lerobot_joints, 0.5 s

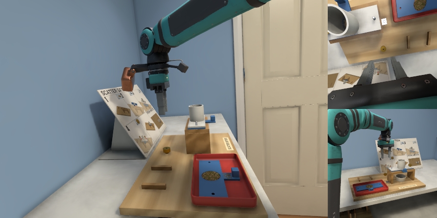R joints -13 7 90 0 83 -42, 718 147 176, 0 -1 -100, -82 57 -1, 44. Camera 162 400 279, 90 -41 -16, -43 -90 -10
{"j1.pos": -12.7, "j2.pos": 7.3, "j3.pos": 89.7, "j4.pos": -0.4, "j5.pos": 82.8, "j6.pos": -42.2, "grip.pos": 40}

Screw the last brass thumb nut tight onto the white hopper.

{"j1.pos": -13.1, "j2.pos": 7.6, "j3.pos": 93.4, "j4.pos": -0.2, "j5.pos": 78.8, "j6.pos": -66.1, "grip.pos": 40}
